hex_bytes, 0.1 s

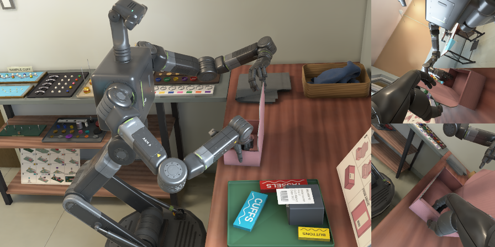R 113 1046 1405, 4 100 -5, 13 5 99, 5, tips 16 36 124, 23 58 124, 6 56 124, -10 43 55, -22 42 51. L 228 889 1674, 8 78 -62, 62 45 64, 50, tips 15 -14 124, 24 -80 126, 7 -80 125, -10 -40 66, -21 -39 60. Base. Camera 1083, -5 52 85, 99 10 0

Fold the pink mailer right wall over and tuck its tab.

7F68027FF81380C81AFFF80E8168008008008008007EF7FE8008008008008008007F98108078088067F8796800800800800800800800800800800800800800800800902846801
